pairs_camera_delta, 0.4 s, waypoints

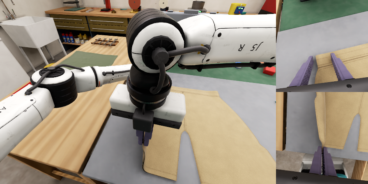R 16 128 320, 0 73 68, 97 17 -17, 4. L 87 -53 717, 21 14 97, 94 22 -24, 54. Base. Head 6 43. Camera 1322, 0 -73 -68

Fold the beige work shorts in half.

R: position x=+0 y=+0 z=+0 rotation rx=+0.0 ry=+0.0 rz=+0.1 grip=-4 | L: position x=+0 y=+5 z=+4 | base forward=+0 left=+0 turn_left=+0.0 | head pan=+0.1 tilt=+0.0
